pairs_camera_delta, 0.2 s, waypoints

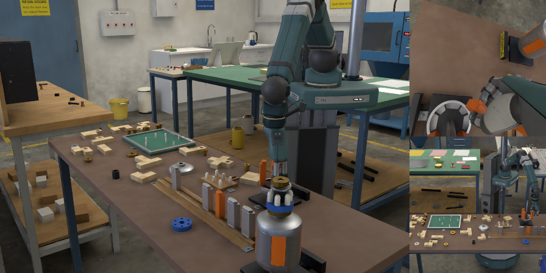R 213 86 1155, 2 59 81, 0 81 -59, 12, tips 17 51 120, 24 77 99, 4 78 104. Base. Camera 569, -2 -96 -29

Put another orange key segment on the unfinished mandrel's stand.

position x=+2 y=+1 z=+13 rotation rx=+0.0 ry=+0.8 rz=+0.2 grip=-12 thumb thumb_x=+1 thumb_y=+11 thumb_z=-6 index index_x=+0 index_y=-2 index_z=+0 middle middle_x=+0 middle_y=-2 middle_z=+0 | base forward=+0 left=+0 turn_left=+0.0
